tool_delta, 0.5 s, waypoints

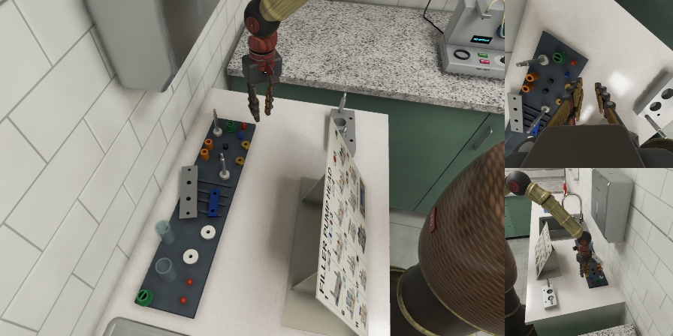R 18 660 691, 0 100 0, 93 0 36, 26. Base. Camera 779, -1 81 59, 100 1 0

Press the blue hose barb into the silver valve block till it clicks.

R509443534501500507500
